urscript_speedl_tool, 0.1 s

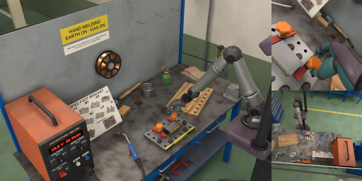R 210 1221 1469, 0 100 -1, -88 0 48, 34, tips 16 23 124, 24 71 125, 6 72 125, -10 42 56, -22 42 51. Base. Camera 1332, -3 57 82, 100 5 0

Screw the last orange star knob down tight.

speedl(in_tool([0.000, 0.000, 0.000, 0.06, -0.04, 0.72]), a=5)
rq_move(206)
set_thumb([0.000, 0.000, 0.000])
set_index([0.000, 0.000, 0.000])
set_middle([0.000, 0.000, 0.000])
set_ring([0.000, 0.000, 0.000])
set_little([0.000, 0.000, 0.000])
set_base([0.000, 0.000, 0.00])
